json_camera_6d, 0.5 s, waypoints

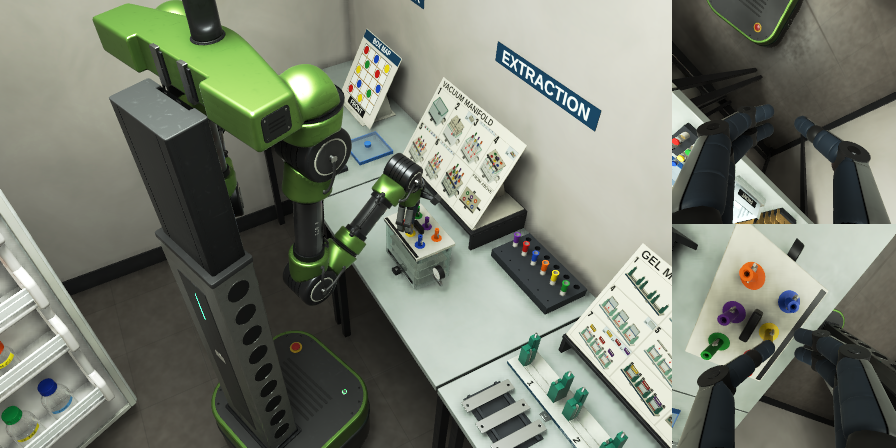R 203 0 1599, 4 76 65, -43 60 -67, 21, tips 0 -19 145, 12 19 146, -12 19 146. L -407 -200 1939, 20 72 67, -94 -5 34, 22, tips 0 20 146, 12 -19 146, -12 -18 146. Base. Camera 2148, -7 -70 -71
{"right": {"position": [0.203, 0.000, 1.599], "rotation": [0.902, 0.254, -0.348, -0.429, 0.602, -0.674], "gripper": 0.021, "thumb": [0.000, -0.019, 0.145], "index": [0.012, 0.019, 0.146], "middle": [-0.012, 0.019, 0.146]}, "left": {"position": [-0.407, -0.200, 1.939], "rotation": [-0.277, 0.697, -0.662, -0.939, -0.050, 0.339], "gripper": 0.022, "thumb": [0.000, 0.020, 0.146], "index": [0.012, -0.019, 0.146], "middle": [-0.012, -0.018, 0.146]}, "base": [0.000, 0.000, 0.000]}

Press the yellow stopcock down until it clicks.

{"right": {"position": [0.205, 0.014, 1.616], "rotation": [0.903, 0.255, -0.347, -0.429, 0.605, -0.671], "gripper": 0.023, "thumb": [0.000, -0.022, 0.146], "index": [0.012, 0.020, 0.147], "middle": [-0.012, 0.019, 0.146]}, "left": {"position": [-0.407, -0.200, 1.939], "rotation": [-0.267, 0.699, -0.664, -0.943, -0.046, 0.331], "gripper": 0.022, "thumb": [0.000, 0.020, 0.146], "index": [0.012, -0.019, 0.146], "middle": [-0.012, -0.019, 0.146]}, "base": [0.000, 0.000, 0.000]}
